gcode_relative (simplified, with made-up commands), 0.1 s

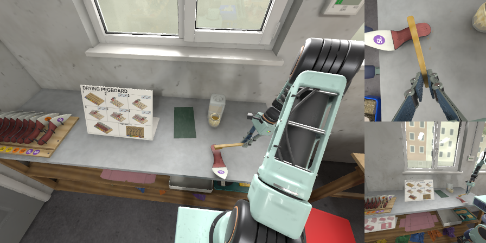R 473 -152 81, -10 28 -95, 98 17 -6, 13. Base. Head 6 49. Camera -3 143 762, 66 7 -75, 10 -99 0

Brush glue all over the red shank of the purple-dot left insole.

G91 G1 X11.4 Y6.2 Z14.6 A-1.3 B-0.4 C0.0 S9.0
